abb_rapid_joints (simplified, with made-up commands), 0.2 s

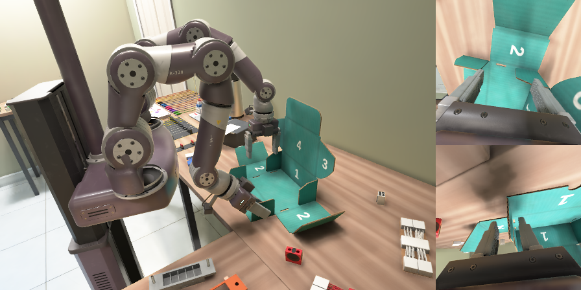R joints -4 18 64 118 -1 -61 -1, 355 -163 926, 65 7 -75, -11 99 -1, 40. L joints -15 29 38 76 4 43 -72, 445 71 976, -11 -2 -99, 99 10 -11, 92. Torso joints 797. Base. Camera 173 -792 1461, 12 89 -44, 97 -20 -13
T_ROB_R: MoveAbsJ [-4.4,17.9,63.5,118.2,-1.0,-60.6,-1.0], v10, fine, tool0;
T_ROB_R: g_MoveTo 39.6;
T_ROB_L: MoveAbsJ [-15.4,28.7,37.6,76.4,4.0,43.2,-71.6], v10, fine, tool0;
T_ROB_L: g_MoveTo 92.4;
Set_torso [797.1];
Set_base [0.0,0.0,0.0];

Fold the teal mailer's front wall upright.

T_ROB_R: MoveAbsJ [-4.6,17.8,63.0,118.3,-0.8,-59.7,-1.1], v10, fine, tool0;
T_ROB_L: MoveAbsJ [-14.9,31.7,37.0,74.5,4.8,45.5,-72.6], v60, fine, tool0;
T_ROB_L: g_MoveTo 94.0;
Set_torso [796.0];
Set_base [0.1,0.0,0.0];
